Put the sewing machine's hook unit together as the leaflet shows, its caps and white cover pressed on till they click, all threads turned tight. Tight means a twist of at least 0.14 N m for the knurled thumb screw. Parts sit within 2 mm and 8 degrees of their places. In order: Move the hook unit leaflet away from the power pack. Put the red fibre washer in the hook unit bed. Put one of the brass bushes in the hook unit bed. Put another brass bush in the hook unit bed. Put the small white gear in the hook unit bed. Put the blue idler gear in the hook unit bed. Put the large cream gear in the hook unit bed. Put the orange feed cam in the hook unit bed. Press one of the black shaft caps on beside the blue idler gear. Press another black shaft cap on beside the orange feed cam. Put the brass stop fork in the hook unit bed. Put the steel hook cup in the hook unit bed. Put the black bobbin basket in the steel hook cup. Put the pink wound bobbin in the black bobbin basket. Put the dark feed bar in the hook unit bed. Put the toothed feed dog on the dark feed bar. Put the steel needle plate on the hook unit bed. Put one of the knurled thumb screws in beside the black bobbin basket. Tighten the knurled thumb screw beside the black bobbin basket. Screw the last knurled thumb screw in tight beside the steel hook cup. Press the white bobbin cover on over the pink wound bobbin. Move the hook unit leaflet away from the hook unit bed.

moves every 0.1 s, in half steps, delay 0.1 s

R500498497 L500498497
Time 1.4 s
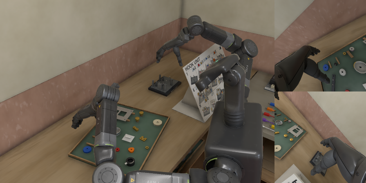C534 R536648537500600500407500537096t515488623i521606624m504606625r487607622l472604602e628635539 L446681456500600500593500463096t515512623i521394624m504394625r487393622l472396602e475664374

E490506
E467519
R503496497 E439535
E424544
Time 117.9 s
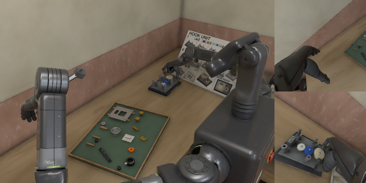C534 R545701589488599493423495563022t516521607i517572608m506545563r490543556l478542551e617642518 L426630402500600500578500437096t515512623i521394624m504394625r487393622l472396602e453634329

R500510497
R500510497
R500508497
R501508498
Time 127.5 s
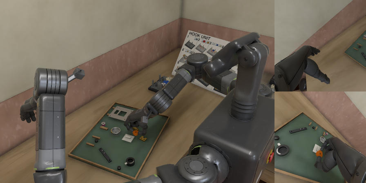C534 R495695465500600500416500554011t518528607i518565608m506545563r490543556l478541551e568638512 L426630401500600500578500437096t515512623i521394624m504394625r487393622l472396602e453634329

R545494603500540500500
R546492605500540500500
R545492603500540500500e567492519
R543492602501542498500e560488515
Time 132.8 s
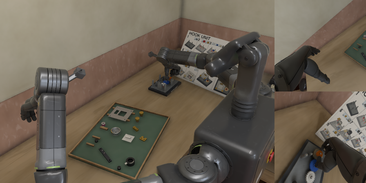C534 R545701588500600497561502579011t517528607i518565608m506545563r490543556l478541551e589641518 L426630402500600500578500437096t515512623i521394624m504394625r487393622l472396602e453634329

Rt500497500i500502500
Rt500498500i500502500
Rm500499503r500499502l500499501
Ri499501500m500499507r500499504l500499503
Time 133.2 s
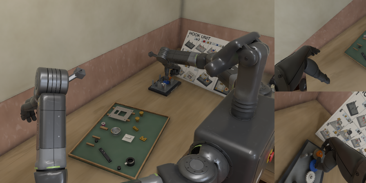C534 R545701589500600497561502579015t517525607i518567608m506544564r490543556l478541551e589641518 L426630402500600500578500437096t515512623i521394624m504394625r487393622l472396602e453634329

Rt500501500m500498507r500497505l501497504
Rm500500506r500499506l501499505
Rm500500505
Rr500500504l500500503
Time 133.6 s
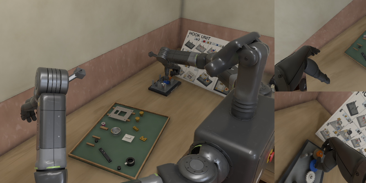C534 R545701588500600497561502579014t517526607i517568608m506543572r490541563l479539557e589641518 L426630402500600500578500437096t515512623i521394624m504394625r487393622l472396602e453634329

R501486498r500500502
R501468498r500500502l500500502
R496446492r500500501
R486432479
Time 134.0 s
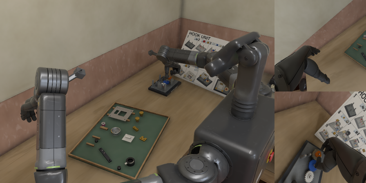C534 R545696588500600497561502579014t517526607i517568608m506543574r490541566l478539559e590639519 L426630402500600500578500437096t515512623i521394624m504394625r487393622l472396602e453634329

R475438461500492500500t500501499i500498499e509468505
R463462447500480500500t500503499i501496499m500500499r500500499l501500499
R452488432500470500500t500501500i500499500m500501500r500499500l501500500
R439500419499468502500t500503499i500498499m500500499r500500499l500500499
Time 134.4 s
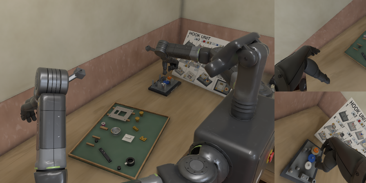C534 R538688579501600497552502585011t517528606i518565607m506543573r490540566l479539559e594635519 L426630401500600500578500437096t515512623i521394624m504394625r487393622l472396602e453634329

R431504408499466502500t500501500i500500501m500500501r500500501l500500501
R426506401499466502500i500498500r500501500l500500501e490498500
R429506401500466500500t500499501i500500501r500500501
R427504402500466500500
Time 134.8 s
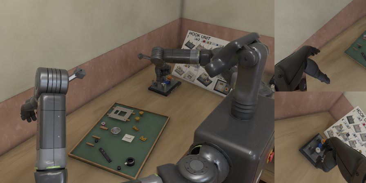C534 R524690561501600497532502595009t517529606i518564608m506543574r490541566l479539560e593635519 L426630402500600500578500437096t515512623i521394624m504394625r487393622l472396602e453635329

R429502403499466502500i500501500
R429504403499466502500
R429504403499466502500e462500492
R427504402500466500500e452498489
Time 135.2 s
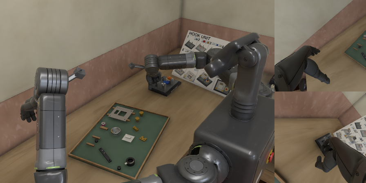C534 R510691542501600498509502600010t517529606i518565608m506543574r490540566l479539560e586636518 L426630402500600500578500437096t515512623i521394624m504394625r487393622l472396602e453634329

R428502405499466502500e446498487
R429504403499466502500e447504485
R431504405500466503500e444504483
R431504405502466501500e444504480
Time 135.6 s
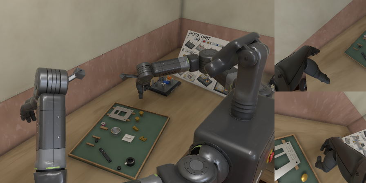C534 R495692523501600498486502599010t517529606i518565608m506543574r490540566l479539560e576636516 L426630401500600500578500437096t515512623i521394624m504394625r487393622l472396602e453634329

R431504405502466501500e438504475
R429504403500466500500e436504471
R429504403499466502500e436504468
R429504403499466502500e434506464
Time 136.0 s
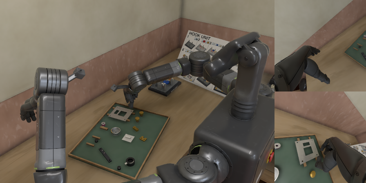C534 R481693505501600499464502593010t517529606i518565608m506543574r490540566l479539560e564637510 L426630401500600500578500437096t515512623i521394624m504394625r487393622l472396602e453634329

R431504405500468503500e436506461
R431504405500468503500e439506458
R431504405500466503500e437506454
R431504405502466501500e438506449
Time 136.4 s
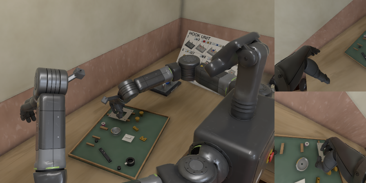C534 R467694486501600499444501583010t517529606i518565608m506543574r490540566l479539560e551638502 L426630401500600500578500437096t515512623i521394624m504394625r487393622l472396602e453634329

R431502405502466501500e437506444
R431502408500466503500e440506441
R440508418500470503500e453508446
R457516436500476503500
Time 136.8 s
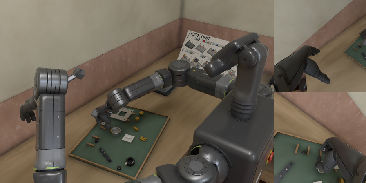C534 R453696468501600500427501568010t517529606i518565608m506543574r490540566l479539560e540639491 L426630401500600500578500437096t515512623i521394624m504394625r487393622l472396602e453634329

R472524459500484503500
R485532480
R495530493
R500516497500500500500
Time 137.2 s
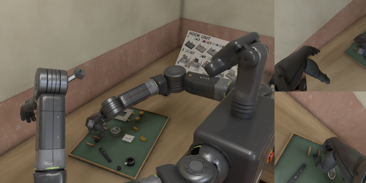C534 R448702462500600500422500563010t517529606i518565608m506543574r490540566l479539560e537643486 L426630401500600500578500437096t515512623i521394624m504394625r487393622l472396602e453634329

hold
hold
hold
R504498501
R504500501
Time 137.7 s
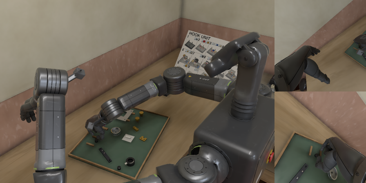C534 R448702462500600500422500563010t517529606i518565608m506543574r490540566l479539560e537643486 L426630401500600500578500437096t515512623i521394624m504394625r487393622l472396602e453634329

R504510501
R503520503
R503524503
R503522500
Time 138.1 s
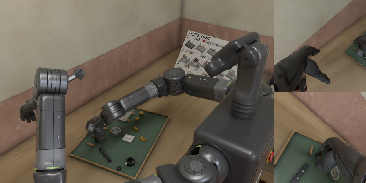C534 R449706462500600500422500563010t517529606i518565608m506543574r490540566l479539560e537645486 L426630401500600500578500437096t515512623i521394624m504394625r487393622l472396602e453634329

R503520500
R503516500
R503508500
hold
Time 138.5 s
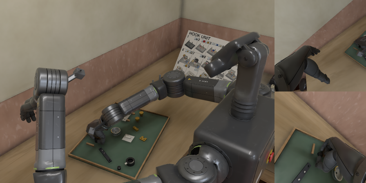C534 R449709462500600500422500563010t517529606i518565608m506543574r490540566l479539560e537647485 L426630401500600500578500437096t515512623i521394624m504394625r487393622l472396602e453634329

hold
Rt500503500i500497500
Rt500505500i500495500
Ri500495500
Ri501495500
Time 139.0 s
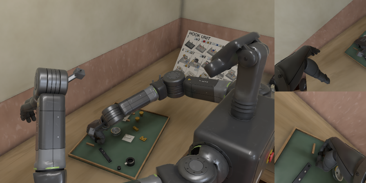C534 R449709462500600500422500563004t517533606i518561608m506543574r490540566l479539560e537647485 L426630401500600500578500437096t515512623i521394624m504394625r487393622l472396602e453634329

Ri501495500
Rt500497499i500499499
Rt500500499i500498498m500500499r500500499l500500499
Rt501504497i501496497m500500497r500500497l501500497
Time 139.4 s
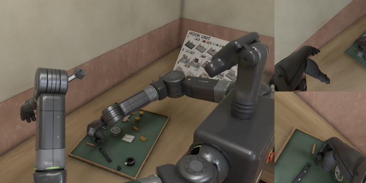C534 R449709462500600500422500563004t517532606i518559608m506543574r490540566l479539560e537647485 L426630401500600500578500437096t515512623i521394624m504394625r487393622l472396602e453634329

Rt501506498i501494497
Ri501495498m500500497r500500497l501500497
Rm500500497r500500497l500500497
Rt500502499i500496499m500500497r500500497
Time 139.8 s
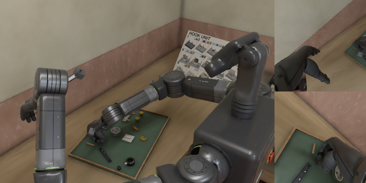C534 R449709462500600500422500563002t518533606i518559608m507543571r490540563l479539556e537647485 L426630401500600500578500437096t515512623i521394624m504394625r487393622l472396602e453634329

Rt500501500i500497499m500500497r500500497l500501498
Rm500500497r500501498
R502488501t500501499i501496498m500501498l500501499
R503468500t500502499e499478504
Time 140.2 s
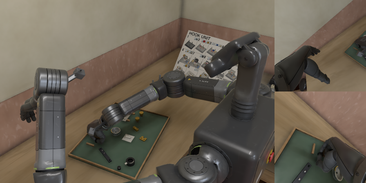C534 R449709462500600500422500563002t518533606i518558608m507544566r490541559l479540554e537647485 L426630401500600500578500437096t515512623i521394624m504394625r487393622l472396602e453634329

R509444508t500501499m500501499r499501499l500501499
R519428521
R536434545500506500500m500500501
R555458568500514500500l500499501
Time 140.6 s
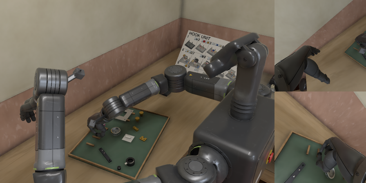C534 R451697466500600501423500564003t517533606i519558608m507545566r490541559l478541553e540640491 L426630401500600500578500437096t515512623i521394624m504394625r487393622l472396602e453634329

R569480587498520499500r500500501e559484561
R575490598500520500500t500502498r500501500e569486564
R575490597500520500500t500503498i500496498m500500498r500501499l501501499e570488560
R577494596500518500500t500501499i500497499m500500499e575494556
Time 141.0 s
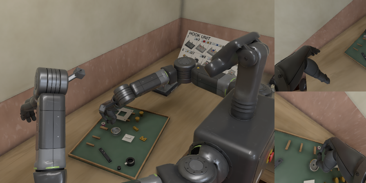C534 R463695481500600500431499572003t517533606i519558608m507544567r490542559l478540554e549638500 L426630401500600500578500437096t515512623i521394624m504394625r487393622l472396602e453634329

R577492596498518499500l501500500e575494551
R575490598498518499500m500500501r500500501e577494545
R577492599500520500500e578496540
R577490599500518500500e577494535
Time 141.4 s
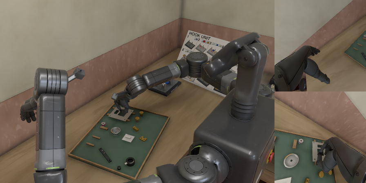C534 R478693500500600500440500580003t517533606i518558608m507544566r490542559l479541553e564637510 L426630401500600500578500437096t515512623i521394624m504394625r487393622l472396602e453634329

R577492599500518500500e578494530
R577490599500518500500e579494526
R575492598500518500500e576496521
R577492596501518498500e574496517
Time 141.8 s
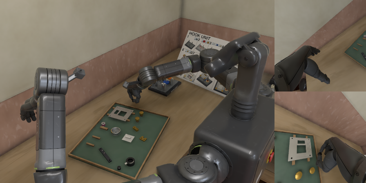C534 R492692520499600500451500587003t517533606i518558608m507544566r490542559l479541554e580636517 L426630401500600500578500437096t515512623i521394624m504394625r487393622l472396602e453634329

R577492596501520498500e565496512
R577492596501520498500e568496509
R575492598500520500500e565498506
R575492598500518500500e557498503
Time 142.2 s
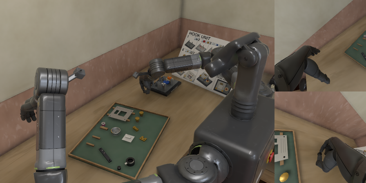C534 R507691539500600500463500593003t517533606i518558608m507544566r490542559l479541554e594635519 L426630401500600500578500437096t515512623i521394624m504394625r487393622l472396602e453634329

R575492598500518500500e553498502
R575490598500518500500e550496499
R577494596500518500500e542500499
R575488598502518501500e538498498
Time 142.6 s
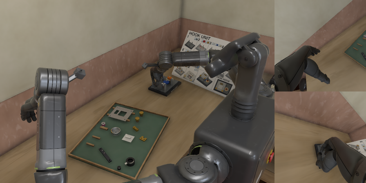C534 R523690560500600499475501597003t517533606i518558608m507544566r490542559l479541554e607635520 L426630402500600500578500437096t515512623i521394624m504394625r487393622l472396602e453634329

R574492593503520500500e531500497
R567494586501522498500e514500499
R556506571500518500500i501496498
R542530553i501497498
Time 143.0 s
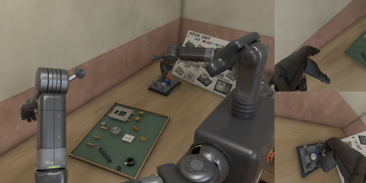C534 R536689577500600499489501599003t517533606i518558608m507544566r490542559l479541554e611635519 L426630402500600500578500437096t515512623i521394624m504394625r487393622l472396602e453634329

R527546530
R511548512
R504536501
hold
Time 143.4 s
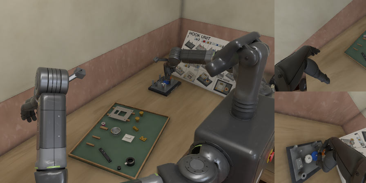C534 R539698581500600500490500599003t517533606i519558608m507544566r490542559l479541554e611638519 L426630402500600500578500437096t515512623i521394624m504394625r487393622l472396602e453634329

hold
R500496497
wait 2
R498498499489500501500
R497498500479500501500
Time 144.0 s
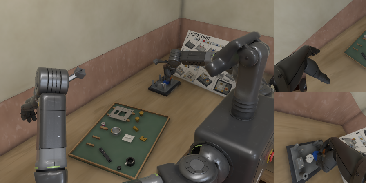C534 R539699581500600499489501599003t517533606i519558608m507544566r490542559l479541554e611638519 L426630402500600500578500437096t515512623i521394624m504394625r487393622l472396602e453634329

R497496500482500500500
hold
hold
hold
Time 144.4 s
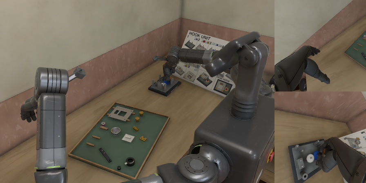C534 R538699581500599489489510599003t517533606i519558608m507544566r490542559l479541554e609638520 L426630402500600500578500437096t515512623i521394624m504394625r487393622l472396602e453634329

R503498497
R503502497
R503506497
R503508500
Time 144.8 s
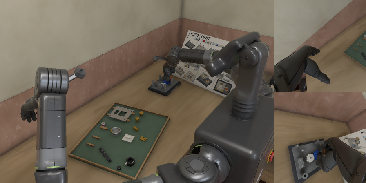C534 R539699581500599490490510599003t517533606i519558608m507544566r490542559l479541554e609639519 L426630402500600500578500437096t515512623i521394624m504394625r487393622l472396602e453634329

R501508498
R501510498
R501510498
R501510498
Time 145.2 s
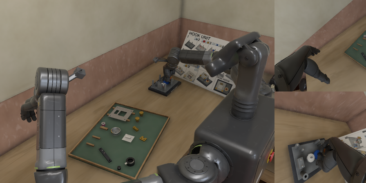C534 R539701581500599490490510599003t517533606i519558608m507544566r490542559l479541554e609639519 L426630402500600500578500437096t515512623i521394624m504394625r487393622l472396602e453634329

R501514498t500502499i500496498
R501514498i500495498m500500499r500500499l500500499
Rt501503499m500500498r500500498l500501498
Rt501504499i501494498m500500497r500501497
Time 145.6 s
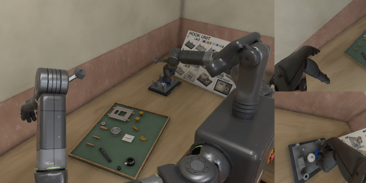C534 R539701581499600490490510599003t517533606i518559607m507544566r490542559l479541553e609640519 L426630401500600500578500437096t515512623i521394624m504394625r487393622l472396602e453634329

Rt501504498i501493497
hold
R503508500l500500499
R502502501m500501499
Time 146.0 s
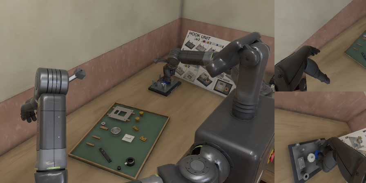C534 R539701581499599490490510599003t517533606i518559607m507544563r490543556l478541551e609640519 L426630401500600500578500437096t515512623i521394624m504394625r487393622l472396602e453634329

R502500501t501502500i501497499
Rt500500499i500500499m500500501l500500501
Rt500499500i500501500m500499501
Rt500498500i500502500
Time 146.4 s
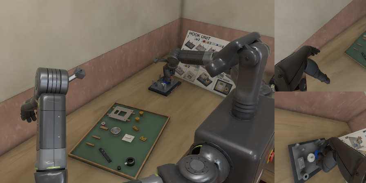C534 R539701581499599490489510599003t517533606i518559607m507545563r490543556l478541551e608640519 L426630401500600500578500437096t515512623i521394624m504394625r487393622l472396602e453634329

Rt500498500i500502500
Rt500498500
R501488498i499502500
R501468498t500501500i499502500
R498444490t500501500i499503500m500500501r500499501e507476501
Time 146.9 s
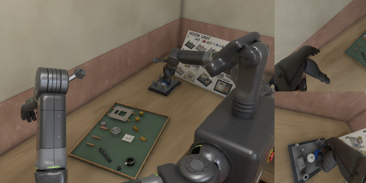C534 R539701581500599490490510599007t517531605i518561607m507544564r490543556l478541552e609639519 L426630402500600500578500437096t515512623i521394624m504394625r487393622l472396602e453634329

R493428477i500502501m500499505r500498503l501498503e510470500
R484436453500496500500t500498501i499503501m500500506r500497504l501499503e514474499
R473462429500490500500m500500506r500499506l501499506e518486497
R465488407502484501500m500500505e514496499
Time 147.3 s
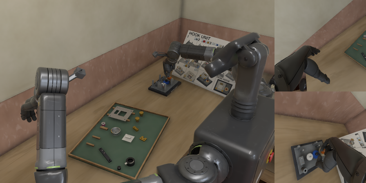C534 R537689575500599490488510599008t517530606i518564608m507544569r490540560l478540554e611634519 L426630402500600500578500437096t515512623i521394624m504394625r487393622l472396602e453634329

R461502396502482501500t501499500m500500504r500500504l500499504e511500499
R459502392502484501500
R458504391499484502500r500500502
R456502389499484502500
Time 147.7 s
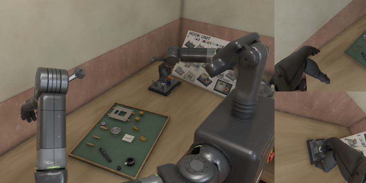C534 R529689556500600492477508597010t518529606i517565608m507544573r490540565l478539559e613634519 L426630402500600500578500437096t515512623i521394624m504394625r487393622l472396602e453635329

R457504388500484500500r500500501
R457502388502484501500e472498503
R459502389502484501500m500500501e465496502
R460502390502484501500e458498501
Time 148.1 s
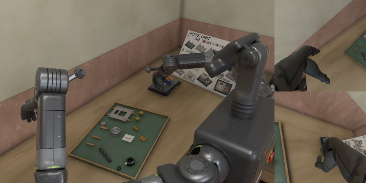C534 R520690534500600492467507594010t518529606i517565608m507544574r490540566l478539559e607635520 L426630402500600500578500437096t515512623i521394624m504394625r487393622l472396602e453634329

R459504389502484501500e446502500
R459504392500484500500e443504500
R458504391500484500500e433504497
R458504391500484500500e430504494
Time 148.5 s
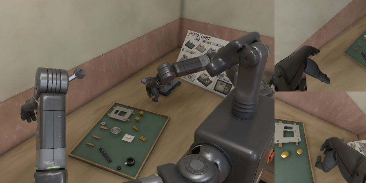C534 R512691513500600493457506590010t518529606i517565608m507544574r490540566l478539559e596635520 L426630401500600500578500437096t515512623i521394624m504394625r487393622l472396602e453634329

R457502388502484501500e421504490
R460504388502484501500e419506486
R460504390502484501500e414506479
R459502389502484501500e409504472
